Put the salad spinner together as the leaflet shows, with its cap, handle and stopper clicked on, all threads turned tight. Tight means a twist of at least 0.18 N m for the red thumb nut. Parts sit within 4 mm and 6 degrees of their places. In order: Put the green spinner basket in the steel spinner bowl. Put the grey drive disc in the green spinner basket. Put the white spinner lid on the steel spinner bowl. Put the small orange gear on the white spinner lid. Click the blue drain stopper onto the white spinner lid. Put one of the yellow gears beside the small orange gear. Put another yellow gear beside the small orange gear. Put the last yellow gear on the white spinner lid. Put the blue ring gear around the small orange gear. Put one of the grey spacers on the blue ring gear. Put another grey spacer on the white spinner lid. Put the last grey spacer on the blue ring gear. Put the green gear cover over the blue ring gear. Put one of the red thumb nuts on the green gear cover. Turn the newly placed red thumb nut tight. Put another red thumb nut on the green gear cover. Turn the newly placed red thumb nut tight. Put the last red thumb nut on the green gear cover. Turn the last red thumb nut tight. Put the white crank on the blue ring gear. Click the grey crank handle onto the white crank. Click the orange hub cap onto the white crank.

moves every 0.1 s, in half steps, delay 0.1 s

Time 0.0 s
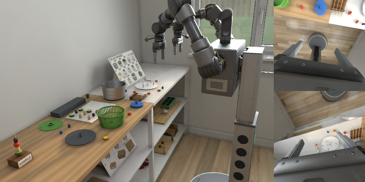C520 R581606762500600500450500413110e643525753 L534596659500600500550500587110e556502597

hold
B500500502
B500500508
B500500517
B500500527
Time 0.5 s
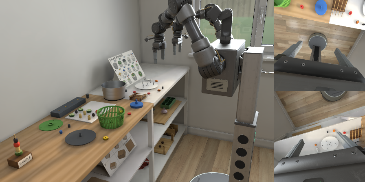C520 R578606761500600500452500412110e640525753 L534596657500600500548500588110e556502595

R497500497 L497500497 B500500535
R495498496 B500500542
B500500549
B500500557
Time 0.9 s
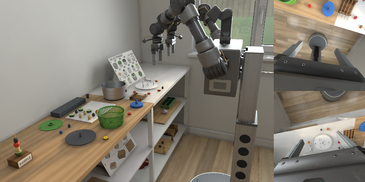C520 R561605752500600500463500407110e623525752 L529596644500600500537500593110e559502585

L501500498 B500500562
R499500497 L500500496 B500500568
B500500574
B500500578
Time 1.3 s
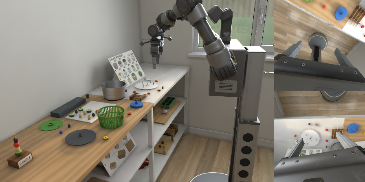C520 R535606734500600500482500402110e596525746 L525596621500600500518500598110e567502570

B500500580
B500500584
B500500585
B500500586
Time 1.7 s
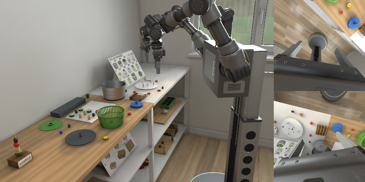C520 R510606705500600500507500400110e566525731 L527596594500600500494500600110e580502553

B500500584
B500500585
B500500583
B500500579
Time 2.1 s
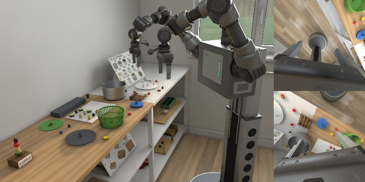C520 R491606671500600500531500405110e540525710 L536596567500600500469500595110e597502541

B500500576
B500500571
B500500566
B500500560
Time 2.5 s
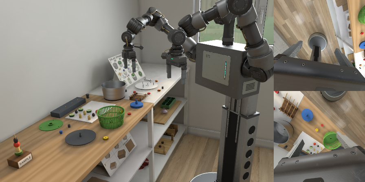C520 R483606638500600500550500413110e522525687 L548596546500600500450500587110e613502533

B500500554
B500500546
L499500502 B500500538
R500500504 L498500504 B500500531
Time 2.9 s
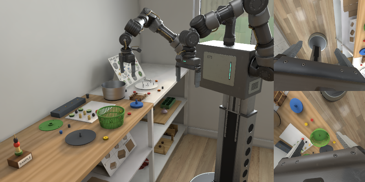C520 R482605616500600500562500421110e513525669 L559596533500600500438500579110e625502530

B500500522
B500500513
R498500504 L498498504 B501500505
B509500501
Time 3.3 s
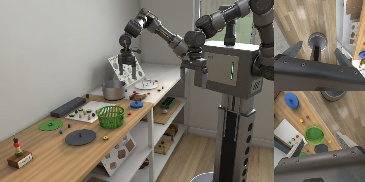C520 R482605609500600500565500424110e511525664 L563596530500600500435500576110e629502530

R499500502 B523500499
L495502496 B538500499
B550500499
B557500500
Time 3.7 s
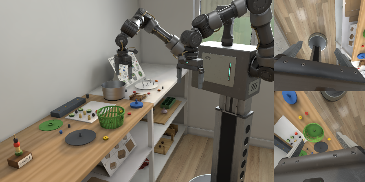C520 R472605601500600499565500424110e500525655 L553595522499600500435500576110e618502521

B561500500
B559500500
B552500500
B541500500
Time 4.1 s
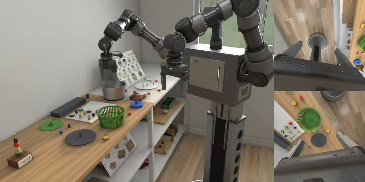C520 R452606584500600500565500424110e482525639 L533596505500600500435500576110e599502505

B529500500
B514500501
B503500507
B498500521
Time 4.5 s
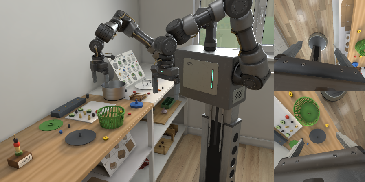C520 R446606578500600500566500425110e476525633 L527596499500600500434500575110e594502500

L509496504 B499500538
R502498495 B500500554
R498502486 L499504488 B500500564
L500504489 B500500569
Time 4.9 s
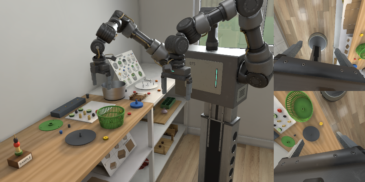C520 R449606556500600500576500434110e470525615 L541596490500600500424500566110e607502500

B500500571
B500500568
B500500561
B500500549
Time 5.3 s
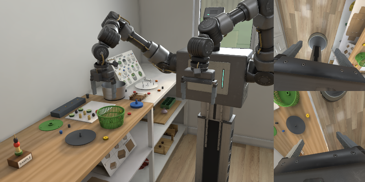C520 R458605526500600500587500451110e467525587 L562596479500600500413500549110e624502501

B500500535
R497502503 L494500499 B500500519
hold
L496498505
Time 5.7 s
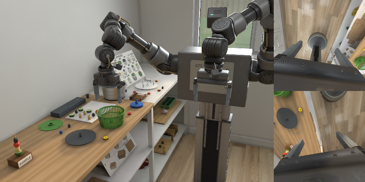C520 R463606516500600500590500457110e467525578 L569596476500600500410500543110e629502503

hold
R499500502
R501500498
hold
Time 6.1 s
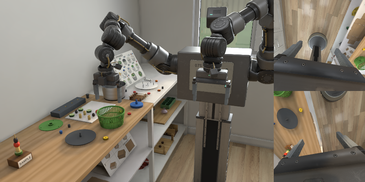C520 R462606517500600500590500457110e467525579 L568596477500600500410500543110e629502503

L502500501
hold
hold
hold
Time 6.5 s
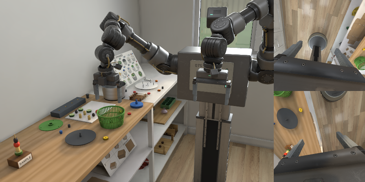C520 R462606517500600500590500457110e467525579 L568596477500600500410500543110e629502503

hold
R500506500 L500506500
R500518500e500518500 L500518500e500518500
R500536500e500536500 L500536500e500536500
R500550500e500550500 L500552500e501550498
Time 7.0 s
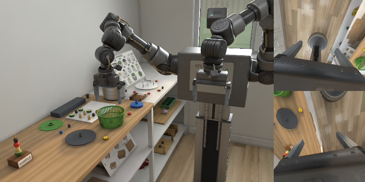C520 R462609517500600500590500457110e467529578 L568599477500600500410500543110e629506503

R500554500e498552499 L500556500e499550497
R500552500e498550499 L500552500e499548497
R500542500e502544501 L500540500e501544503
R502522501e504530502 L502522501e504532506
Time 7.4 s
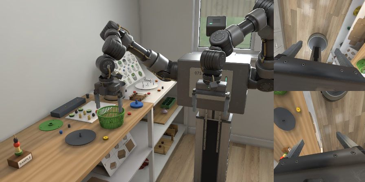C520 R462619516500600500590500457110e467538578 L568609477500600500410500543110e629515502

R502506501
hold
hold
hold
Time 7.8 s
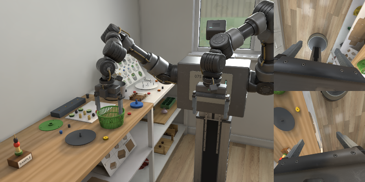C520 R462620517500600500590500457110e467540579 L568610477500600500410500543110e629517503

hold
R497506516500500500485
R495512535500500500471 L500500500
R490524563500502500500
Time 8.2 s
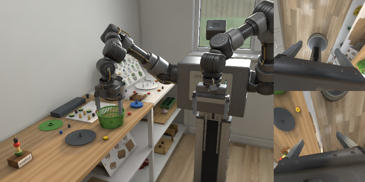C520 R462621519500600500590500457106e466541581 L568610476500600500410500543110e629517503

R487532584500502500460
R482538599500502500500e479516591 L499500502
R484538606500502500475e490510596
R485538607e498508598
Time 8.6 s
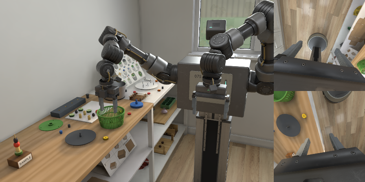C520 R458628537500600500590500456052e461544598 L568610477500600500410500543110e629517503

R488538606500502500485e496522599
R487540608502504501500e499524596
R486540610e506522596
R486540610e513524595
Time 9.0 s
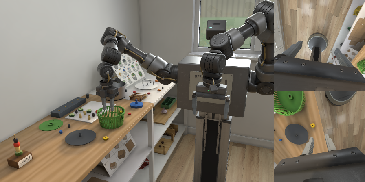C520 R456636558500600500589500454037e461549618 L568610477500600500410500543110e629517503

R489538609500502500500e520522594
R491538610e527520593
R494536609502504501500e530520590
R495538611e536522588
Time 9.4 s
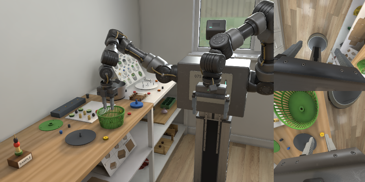C520 R454644579500600499588500453037e465553637 L568610477500600500410500543110e629517503

R495538609e543514580
R496534608503502499500
R499532600503504499500
R500526579
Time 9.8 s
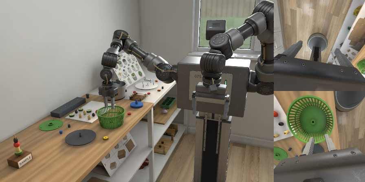C520 R453651599500600500587500451037e474555651 L568610477500600500410500543110e629517503

R500522555
R499512526
hold
hold
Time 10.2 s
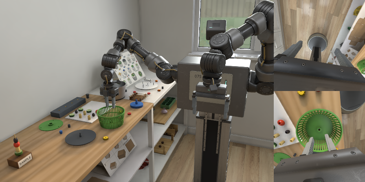C520 R452654606500600500587500451037e477556655 L568610477500600500410500543110e629517503

hold
hold
R498516499
R496536498
R496564498
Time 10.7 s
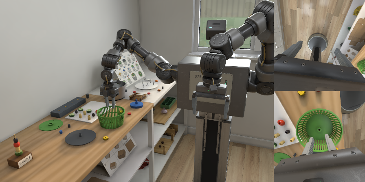C520 R452655606500600500587500451037e475557654 L568610477500600500410500543110e629517503

R498580499
R500590500
R502588501
R502572501499500502500
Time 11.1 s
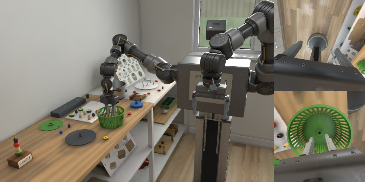C520 R452671606501600500587500451037e468567652 L568610477500600500410500543110e629517503

R502552501
R500528500
hold
hold
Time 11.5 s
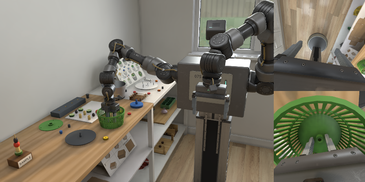C520 R452680606500600500587500451037e466571651 L568610477500600500410500543110e629517503

R501498498500500500463
hold
hold
hold
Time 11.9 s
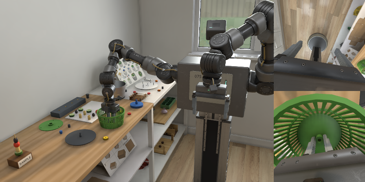C520 R452680606500600500587500451023e466571651 L568610477500600500410500543110e629517503

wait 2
R502482501
R502460501
R500426500
R500404504
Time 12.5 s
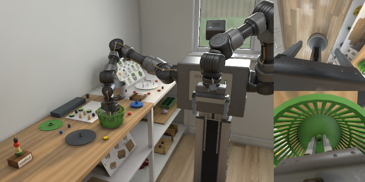C520 R452675606500600500587500451023e469567652 L568610477500600500410500543110e629517503

R499404532e561440531
R500420565
R499446596
R498466613500498500500
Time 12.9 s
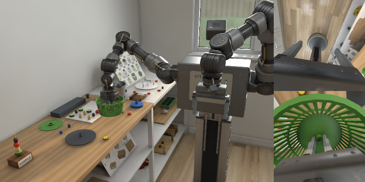C520 R452658614500600500587500451023e482555660 L568610476500600500410500543110e629517503

R496478618
R495480620500498500500
R497480621
R499478622
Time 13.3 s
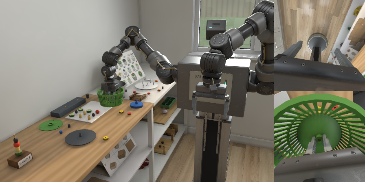C520 R451654637500600499588500452023e497551668 L568610477500600500410500543110e629517503

R497478621502498501500
R497480621
R497482621
R497484621
